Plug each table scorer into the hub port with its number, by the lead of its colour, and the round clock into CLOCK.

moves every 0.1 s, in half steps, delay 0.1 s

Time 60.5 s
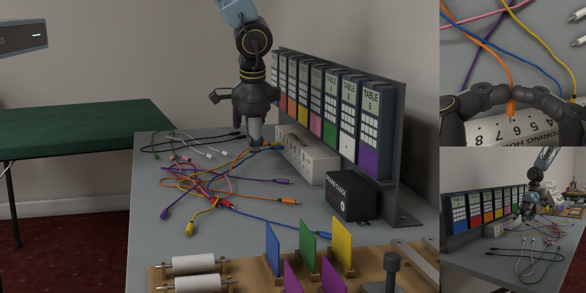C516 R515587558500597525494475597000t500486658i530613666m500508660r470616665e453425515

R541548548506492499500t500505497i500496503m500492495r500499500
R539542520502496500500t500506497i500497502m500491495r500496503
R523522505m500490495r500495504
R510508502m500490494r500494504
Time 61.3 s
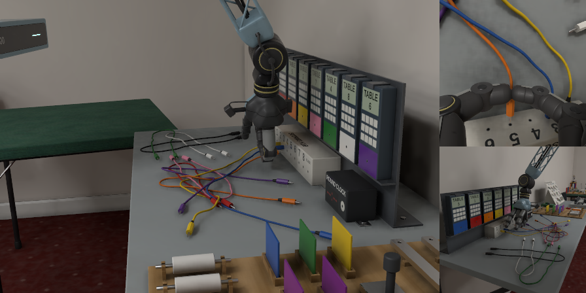C516 R523597567499596527488473595000t500487658i530606671m500508660r470610669e460438519

R525506507t500509495i500493503m500486491r500493504
R525508505
R515508505i500496502r500496502
R509506504i500497502r500496502
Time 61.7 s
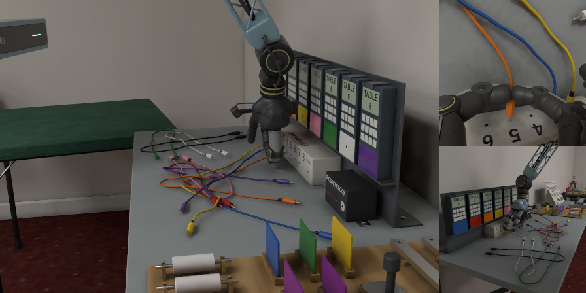C516 R527598568499596527488473595000t500487658i530597675m500508660r470602673e461440520

R509506504
R510506502m500485491r500496502
R508502500t500510494m500484490r500497501
R508496500500498500500t500512493m500481488r500497501
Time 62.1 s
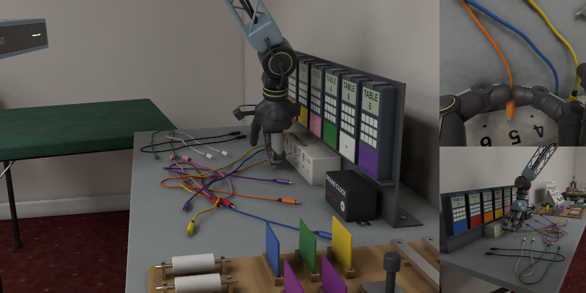C516 R528599569498596527488473595000t500487658i530595676m500507660r470599675e462442521

R511494498500496502500t500513492m500480486r500497501
R515494499501494504500t500514492i500501499m500479486r500499500
R516492499501494506500t500514491i500503498m500478485r500502499
Rt500515491i500504498m500477484r500504498
